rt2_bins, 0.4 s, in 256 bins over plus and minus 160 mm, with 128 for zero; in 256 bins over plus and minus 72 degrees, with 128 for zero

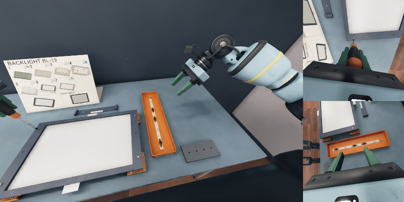R 521 -190 215, 1 65 -76, 100 0 1, 62. L 526 488 196, 0 -1 -100, -96 29 -1, 29. Base. Head -10 45. Camera 182 -14 492, 70 -13 -70, -18 -98 0

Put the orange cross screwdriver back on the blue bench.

0 128 128 128 128 128 128 105 128 126 141 128 128 129 254 128 128 128 128 128
